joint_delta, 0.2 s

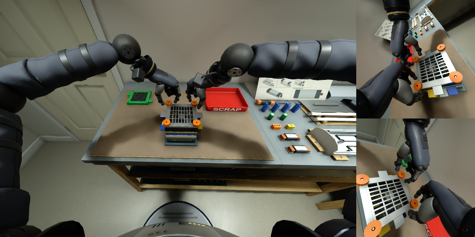R joints 119 40 -108 116 85 -54 45, 498 -67 152, 1 0 -100, 81 59 0, 22, tips 15 21 124, 15 72 125, 6 44 74, -10 40 66, -21 39 59. L joints 100 37 -87 101 106 -61 -11, 502 36 154, 0 0 -100, -27 96 0, 21, tips 15 -21 124, 15 -73 125, 6 -43 74, -10 -40 66, -21 -39 60. Torso joints 615. Base. Head 0 48. Camera 129 0 465, 67 0 -74, 0 -100 0

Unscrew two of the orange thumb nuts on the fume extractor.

R500453518525404365799501t501500500i500500500m500500500r500500499l500500500 L447454559397609386213499t500500500i500500500m500500500r500500500l501500499 T501 B500500500
